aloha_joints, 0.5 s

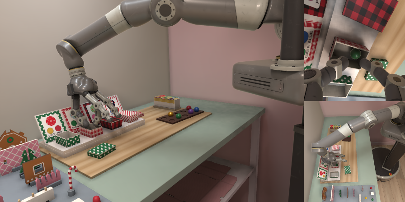R joints -64 74 -20 41 -5 96 150, 419 601 88, -19 -13 -97, -62 -76 22, 20, tips 0 -23 176, 30 108 169, 0 20 178, -30 108 169. Torso joints 794. Base. Camera -497 637 371, 93 -29 -24, -31 -95 -5
[-1.116, 1.285, -0.342, 0.715, -0.092, 1.683, 2.611, 0.13, 0.000, -0.023, 0.176, 0.030, 0.108, 0.169, 0.000, 0.020, 0.178, -0.030, 0.108, 0.169, 0.794, 0.000, 0.000, 0.000]

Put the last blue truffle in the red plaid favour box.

[-1.129, 1.254, -0.349, 0.712, -0.110, 1.727, 2.606, 0.14, 0.000, -0.023, 0.176, 0.030, 0.124, 0.157, 0.000, 0.021, 0.178, -0.030, 0.124, 0.157, 0.794, 0.000, 0.000, 0.000]
